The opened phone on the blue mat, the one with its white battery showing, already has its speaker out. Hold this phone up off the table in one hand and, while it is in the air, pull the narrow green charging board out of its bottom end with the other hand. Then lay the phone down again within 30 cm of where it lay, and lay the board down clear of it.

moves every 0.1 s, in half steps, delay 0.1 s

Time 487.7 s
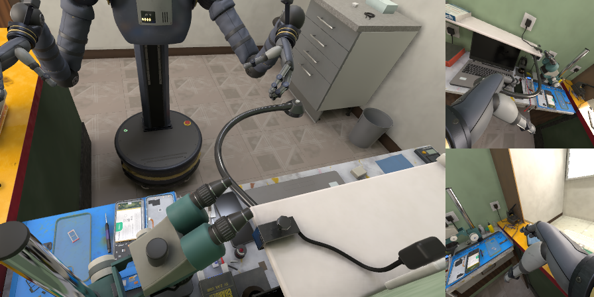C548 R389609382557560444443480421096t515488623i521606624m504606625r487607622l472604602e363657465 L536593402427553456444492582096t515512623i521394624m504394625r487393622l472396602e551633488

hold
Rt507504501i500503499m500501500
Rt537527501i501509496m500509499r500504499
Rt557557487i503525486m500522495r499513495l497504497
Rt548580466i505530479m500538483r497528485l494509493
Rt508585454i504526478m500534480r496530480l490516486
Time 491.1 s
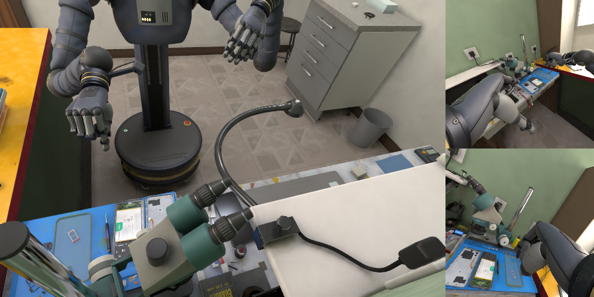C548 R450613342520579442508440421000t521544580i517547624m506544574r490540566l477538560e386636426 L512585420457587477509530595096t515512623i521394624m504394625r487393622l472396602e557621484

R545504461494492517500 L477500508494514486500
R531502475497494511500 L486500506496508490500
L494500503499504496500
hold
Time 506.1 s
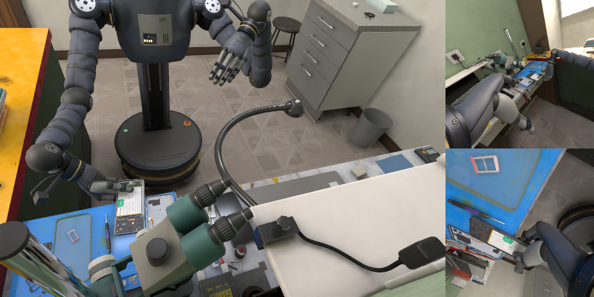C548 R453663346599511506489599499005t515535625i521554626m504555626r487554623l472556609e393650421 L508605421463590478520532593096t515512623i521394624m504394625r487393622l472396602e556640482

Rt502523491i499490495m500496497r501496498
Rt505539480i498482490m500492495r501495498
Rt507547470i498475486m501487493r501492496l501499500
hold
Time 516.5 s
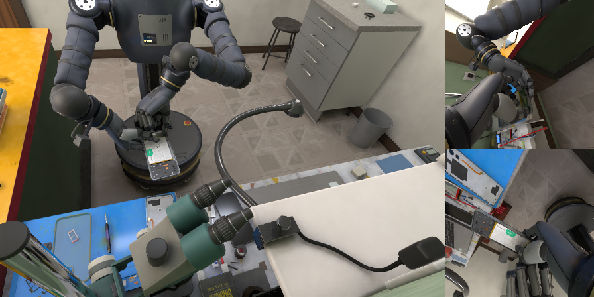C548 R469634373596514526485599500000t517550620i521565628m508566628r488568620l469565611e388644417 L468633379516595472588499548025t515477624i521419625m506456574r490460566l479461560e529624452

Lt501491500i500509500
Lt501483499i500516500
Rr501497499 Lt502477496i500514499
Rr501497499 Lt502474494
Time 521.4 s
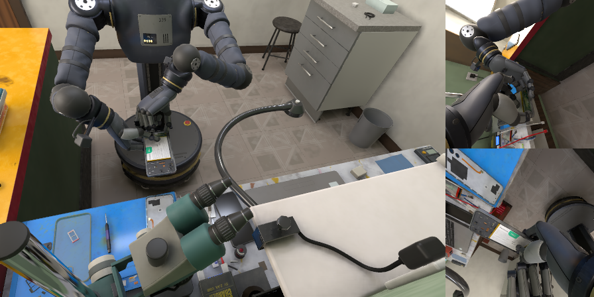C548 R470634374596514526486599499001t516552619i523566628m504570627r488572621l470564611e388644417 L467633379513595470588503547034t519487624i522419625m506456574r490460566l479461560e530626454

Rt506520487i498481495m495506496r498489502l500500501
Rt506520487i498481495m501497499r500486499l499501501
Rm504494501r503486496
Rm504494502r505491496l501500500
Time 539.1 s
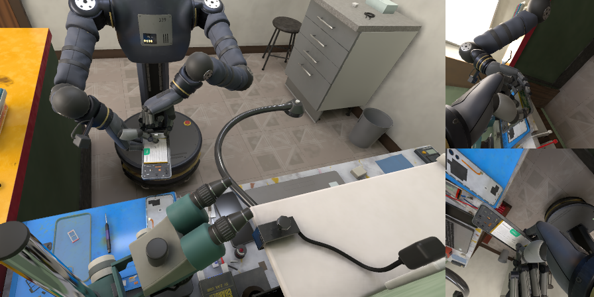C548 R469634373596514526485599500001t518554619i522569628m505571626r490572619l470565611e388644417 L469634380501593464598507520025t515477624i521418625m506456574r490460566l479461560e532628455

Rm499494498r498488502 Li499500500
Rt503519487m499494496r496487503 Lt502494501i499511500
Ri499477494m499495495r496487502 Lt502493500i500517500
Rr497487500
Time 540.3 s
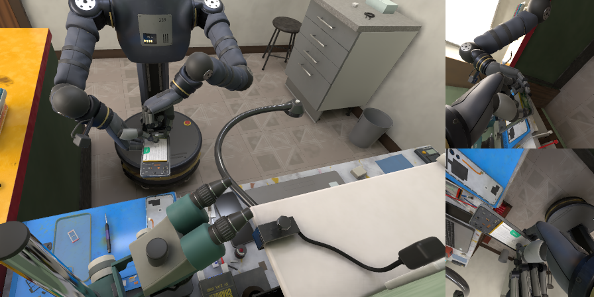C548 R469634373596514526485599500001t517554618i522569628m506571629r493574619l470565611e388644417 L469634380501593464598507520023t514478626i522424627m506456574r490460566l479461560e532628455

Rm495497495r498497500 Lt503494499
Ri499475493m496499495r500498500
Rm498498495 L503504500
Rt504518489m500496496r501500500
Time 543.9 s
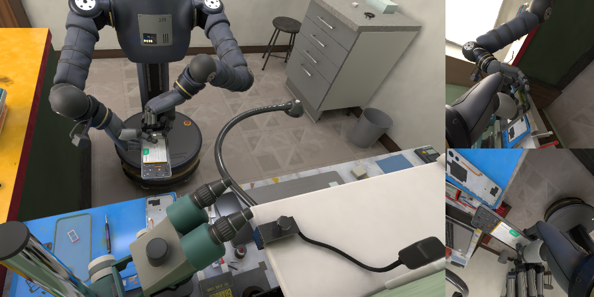C548 R468634373595515526485599499001t518554618i522569629m504570628r491572619l470564611e388644417 L470634380498593463597510520018t516468625i521415628m506456574r490460566l479461560e533630456

Ri498474492m495500495r500498499 L491504511501502501500
Rm499498495r501499500 L493504507
Rt505517489m502495496r502500500
Ri498473491m505492498r502500500
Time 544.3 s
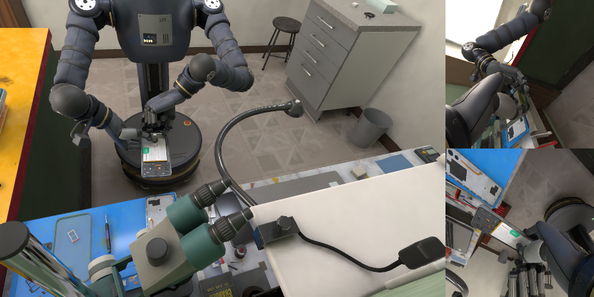C548 R468634374595515526485599500001t517555618i522569629m501573623r489574619l470564611e388644417 L470634381498593463597510521018t514468624i520415628m506456574r490460566l479461560e533630457

Rm506489501r502502500
Rm505487502r501503500
Rt506519487i497477493m502486502r500491498
Rt506520487m498486501
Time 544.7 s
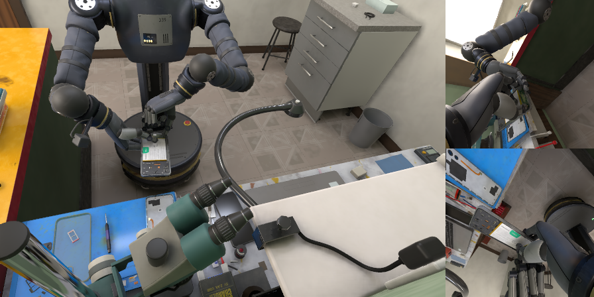C548 R468634374595515526485599500001t517554618i523568628m509571627r491576619l470564611e388644417 L470634381498593463597510521018t514468624i520415628m506456574r490460566l479461560e533630457

Rt506519488i498476493m494486497r500494499
Ri499475493m494488494r500497499l500501500
Rt506519488m493496495
Rm494501496l500501499
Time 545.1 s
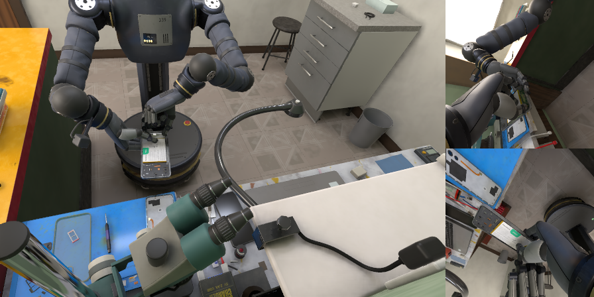C548 R468634373595515526484599500000t517554618i521569628m503570629r490572618l469565611e388644417 L470634381498593463597510521018t514468624i520415628m506456574r490460566l479461560e533630457

Rt505518488m496503495r501499500
Rt505517489i499474492m500503495r502500500l500500499
Ri499473492m504500495r502501500l500499500
Rm506496498r502502501l501498501
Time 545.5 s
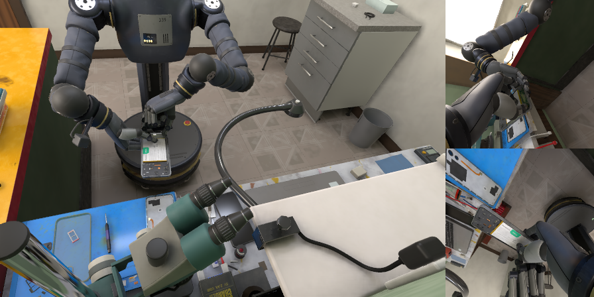C548 R468634373595515526485599500002t516555618i521569628m501574623r489574619l469565610e388644417 L470634381498593463597510521018t514468624i520415628m506456574r490460566l479461560e533631457

Rm506492501r501503501l501499501
Rt507519488i499477494m504487503r500491498
Rm501487503l501501500
Rt506518488i498475493m496486502r500494499
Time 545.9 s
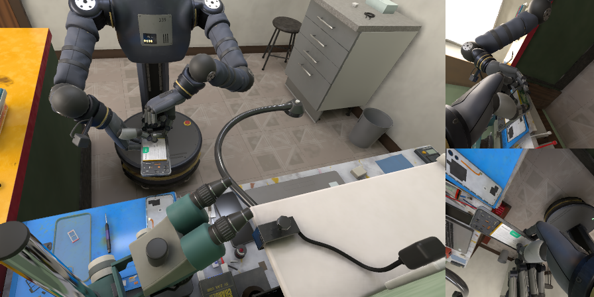C548 R468634373595515526485599500001t517554618i522569628m509571626r491573619l469564611e388644417 L470634381498593463597510521018t514468624i520415628m506456574r490460566l479461560e533630457

Rm494486498
Rm495486494r500497499
Rm494493495l500499500
Rm494498496
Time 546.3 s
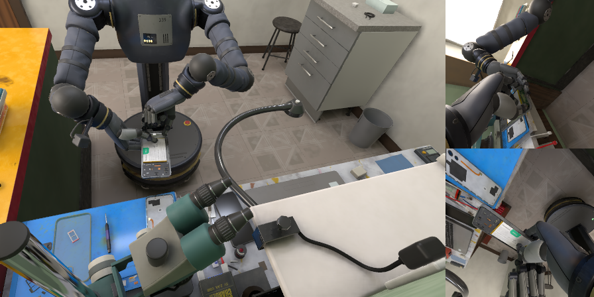C548 R468634373595515526485599500000t516554618i520569628m503570629r490572618l469565611e388644417 L470634381498593463597510521018t515468624i520415628m506456574r490460566l479461560e533630457

Ri500474492m496502495r501499500l500499500
Rt506517489m501504496r502500500 L494504506
Ri499473492m505502495r502501500 L491504511
Rm507497496r502502500l501500500 L490504516
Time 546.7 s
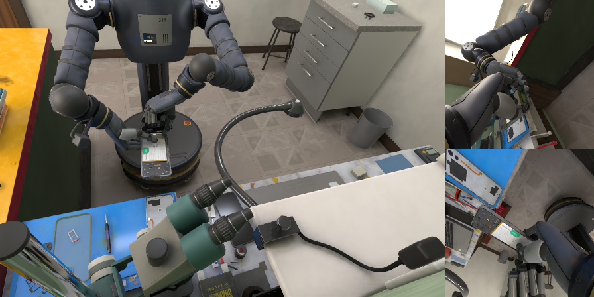C548 R469634374595515526485599500002t516555618i521569628m501574624r489575619l469564611e388644417 L470634381498593463597510521018t514468624i520415628m506456574r490460566l479461560e534631457

Rm507493498r501503501l501501500 L490502516
Rt508519488i500478494m504489502r500491498l502501500 L491502511
Rm499487503l503500500
Rt508518488i500476493m495487502r500494499
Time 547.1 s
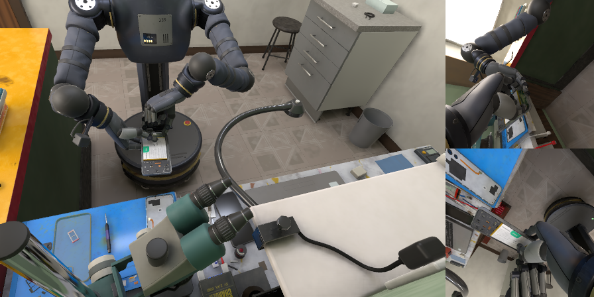C548 R469634374595515526485599500001t516554618i521568628m510571625r491574619l469565611e388644417 L469634383498593463597511521000t518450618i520428627m506456574r490460566l479461560e534631457

Rt507519487i499476493m494486501r500495499l502499499 Lt495526510
Rt507520487i499476493m495487498l502498499
Rm496487493l501498499
Rm495496495l500499500 Lt498513503
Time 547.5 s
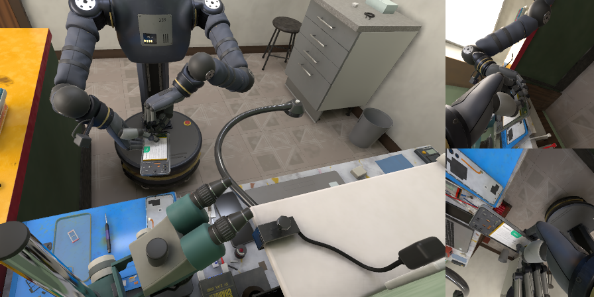C548 R469634374596514526486599500000t516553619i521567628m502569630r490573619l469564610e388644417 L469634383497593463597511520002t515462623i520435626m506456574r490460566l479461560e534631457

Rt507520487i499476493m497502496r501497499l500500501 L500504503t499516503
Rm501504496r502498499l500501502 L500500503t500518503
Rt506519488i498475492m505504496r502498499l502502501 L499494504t502517502
Rt506518488m507499495r502499500l503501500 L497488506t504508501
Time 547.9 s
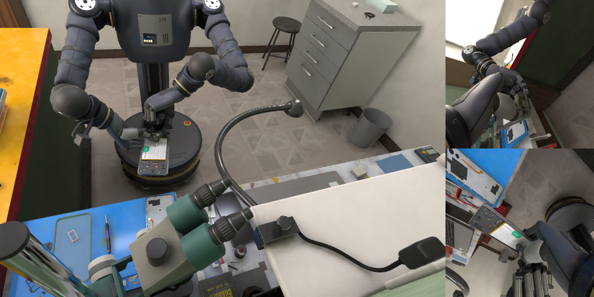C548 R469634374596514526486599499002t517554619i523568628m502573625r490574619l467565612e388644417 L469634383497593463597511520015t513477626i520437625m506456574r490460566l479461560e534631457

Rm506496497r501500500l504500499 L497484506t505495500
Rm500496501 L499484504t504482497
Rt506520487i498478494m496495504r500492498l501499500 L500486503t502479496
Rm494490503l499500500 L499490501
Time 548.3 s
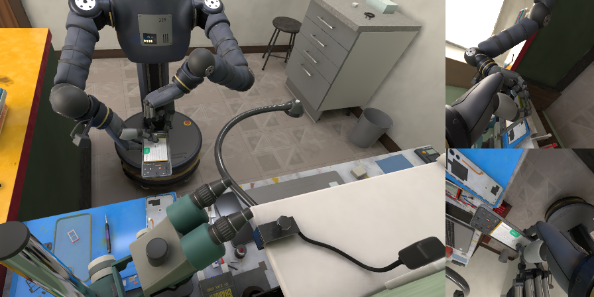C548 R469634373596514526486599500001t518553619i522568628m507572623r491574618l471565611e388644417 L468631384497593463597511520008t518470625i521438625m506456574r490460566l479461560e534629456

Rt505519487i498477493m494489502r500496499l498499500
Rt503520487i498478494m495493502r500498499l499500500 Lt501498500
Rm498497500
Rm502501497l501500500
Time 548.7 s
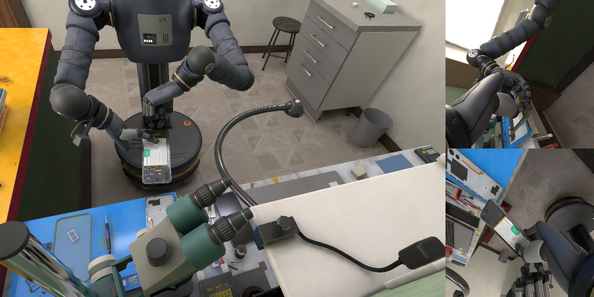C548 R469634373596514526485599500000t520553619i521569629m500566628r489565616l469564611e388644417 L468630384497593463597511520000t519460623i521438625m506456574r490460566l479461560e533629456

Rm505509497l501500500 Lt499508501i501494501
Rm508513496 Lt497516501i500482500
Rm506508496 Lt496515501i500482500
Rt502519488m500498500 Lt497510501i500488500
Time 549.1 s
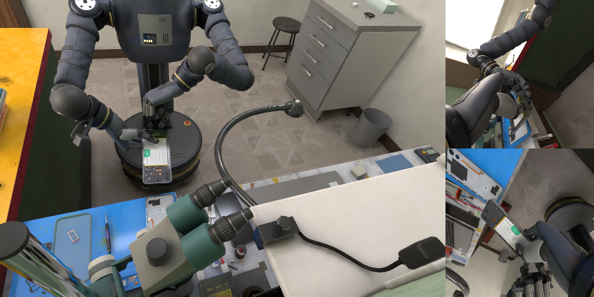C548 R469634373596514526485599500004t520554618i521570629m507576624r491566616l470564611e388644417 L468630384497593463597511520015t517471624i521426626m506456574r490460566l479461560e533629456

Rm496494502
Rm496494502
hold
hold
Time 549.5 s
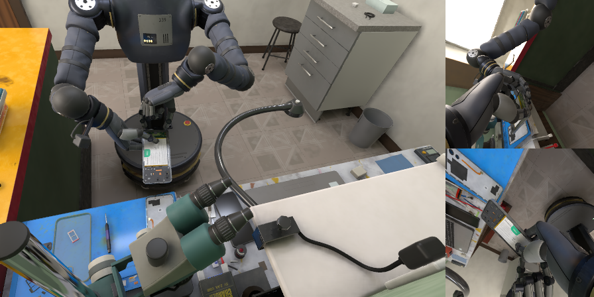C548 R469634373596514526485599500001t519554619i521570629m504571625r491566616l470564611e388644417 L468630384497593463597511520025t515478625i521419626m506456574r490460566l479461560e533629456

hold
Ri500477494
hold
hold
Rt501518488i498475493r500502501
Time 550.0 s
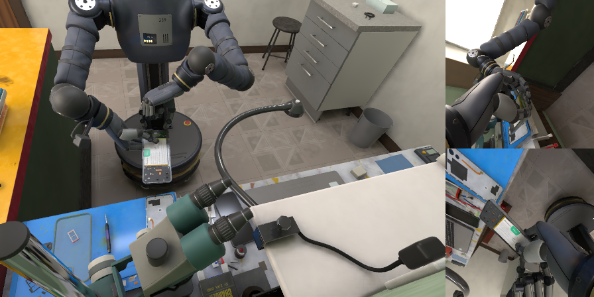C548 R469634373596514526485599500001t520554619i522570629m504571625r491567616l470564611e388644417 L468630384497593463597511520025t515478625i521419626m506456574r490460566l479461560e533629456

Li500502500
Rr501502500 Li500518500
Rt502519487i499477494r500498499 Li500522498
Li500526493
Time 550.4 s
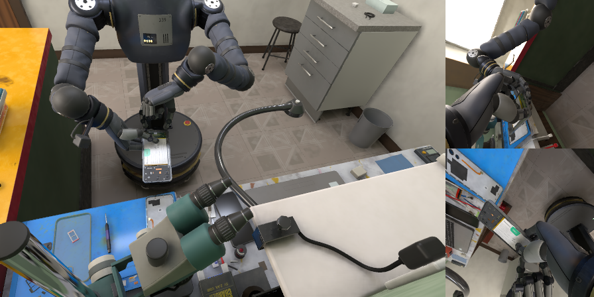C548 R469634373596514526485599500001t519554618i521569629m504571625r491569617l470564611e388644417 L468630384497593463597511520020t515478625i521430626m506456574r490460566l479461560e533629456

Rt502518488i499475493r500501501 Li499525490
Rr501502501 Li498521488
Li498514489
Rt502519488i499477494r500497499 Li499508492
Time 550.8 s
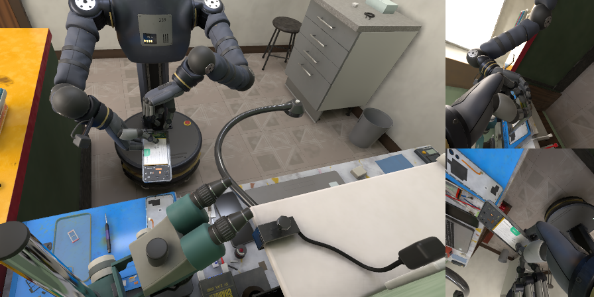C548 R469634373596514526485599500001t519554618i522569629m504571625r491569618l470564611e388644417 L468630384497593463597511520004t515478625i520461613m506456574r490460566l479461560e533629456

Li500505492
Rt502518488i498475492r500501500 Li500503493
Ri498474492 Li500502493
Rr501502500 Li500502493
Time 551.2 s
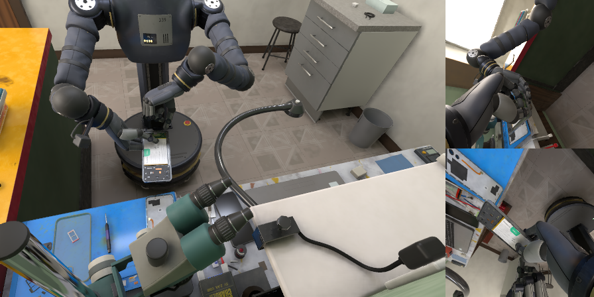C548 R469634373596514526485599500001t519554618i522569628m504571625r491569617l470564611e388644417 L468630384497593463597511520001t515478625i519468602m506456574r490460566l479461560e533629456

Rt503519487i499477494r500497499 Li500501493
Rt502518488i498475493r501500500 Li500501493
Rr500501500 Li500500493
Rr500502500 Li500500493
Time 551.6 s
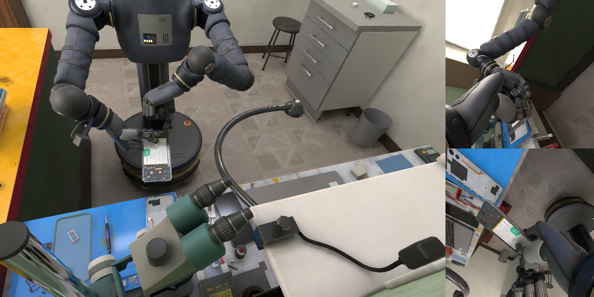C548 R469634373596514526485599500001t519554618i522569628m504571625r491569617l470564611e388644417 L468630384497593463597511520000t515478625i519470593m506456574r490460566l479461560e533629456

Rt503519488i499477494r500497499 L500496500501496501500i500499493
Rr500496499 L501490499504490504500i500499494
Rt502518488i498475493m500499500r501500500 L501484496507484507500
Rr501502500 L501480493513476510500
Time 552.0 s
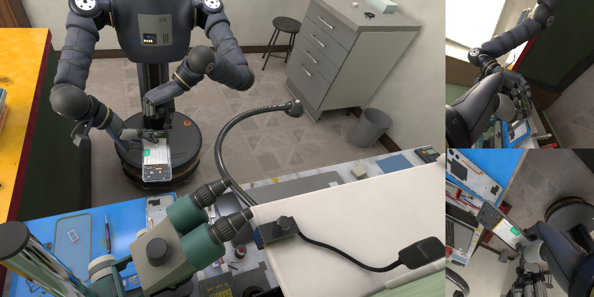C548 R469634373596514526485599500001t519554618i522570629m504570625r491569617l470564611e388644417 L468629383497594465596512525000t515478625i519469584m506456574r490460566l479461560e533628456

L501484490515472513500
Rt503519488i499477494r500497499 L503492489515472513500
Rm499499500 L503498489514470511500
Rt503518488i499475493m499498500r500500501 L503498489514470511500
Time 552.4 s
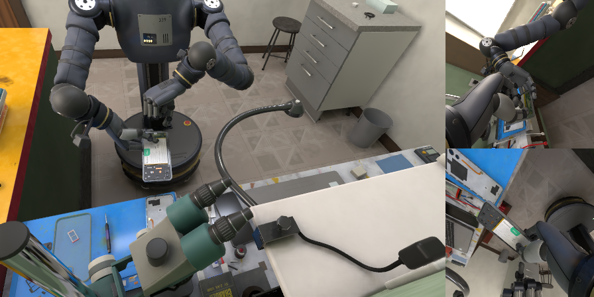C548 R469634373596514526485599500001t518554618i521570628m504570625r491569617l470564611e388644417 L469626382494597475588517545000t515478625i519469583m506456574r490460566l479461560e532627455

Rt502518489i499474493m499499500r500503501 L501498490513470513500
Ri499474492r500504501 L501500490514470514500
Rt503519487i500477494m500499499r500497499 L503500489515472513500
L503500489514472511500
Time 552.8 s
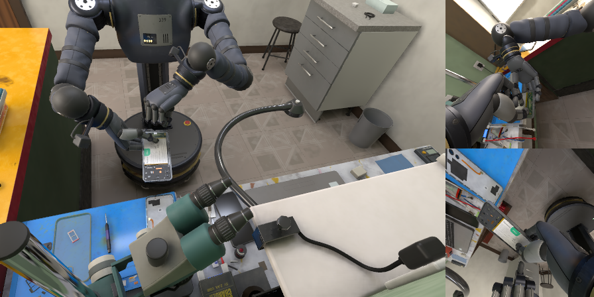C548 R469634373596514526485599500001t518554618i520569628m504570626r491571617l470564611e388644417 L469626380489598484574519565000t515478625i519469583m506456574r490460566l479461560e531628455

L503500489514470511500
Rt502518488i499474492r501502500 L504502490515470513500
Rm500500501 L504502490515470513500
L503502492514470511500
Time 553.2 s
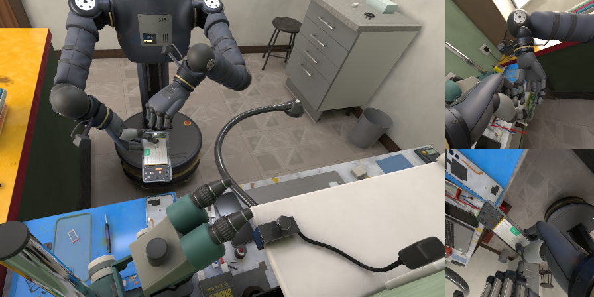C548 R469634373596514526485599500001t519554618i523569628m504570625r491570617l470564611e388644417 L470627377483598492556517581000t515478625i519469583m506456574r490460566l479461560e530628454

Rr500501500 L503500489514472511500
Rt502518489i497474492r500502501 L503500489514472514500
Rm500499499r500503501 L503502492514470514500
Rt503520487i497477494m500498499r500494499 L503504494514470511500
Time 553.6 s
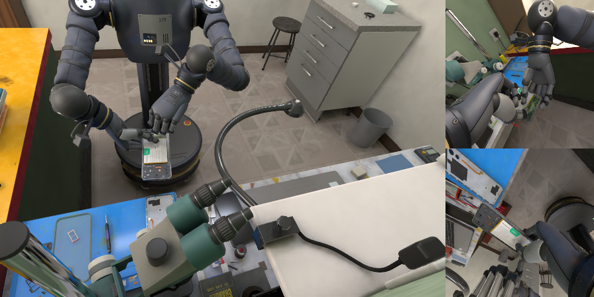C548 R469634373596514526485599500001t518554618i523568628m504571626r491572618l470564611e388644417 L470627375474597498535512593000t515478625i519469583m506456574r490460566l479461560e528628453

Rm499497498 L501504496514472511500
Ri498477494m499497498r500494498 L501506499513476510500
Rt502518488i499475492m499497498r501501500 L501508501511480509500
Ri499474492m500498500r501505500 L500508503508482506500
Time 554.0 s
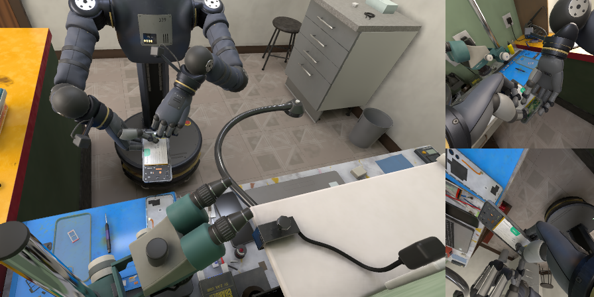C548 R469634373596514526485599500001t519554618i521569629m504569624r491568617l470564611e388644417 L470628375466594502516504599000t515478625i519469583m506456574r490460566l479461560e527630453

Rt502518489i498473492m500499501r501506501 L500504503504488504500
Rt503520487i498477494m500499502r500496499
hold
Rm500499501 L500500500500500500500
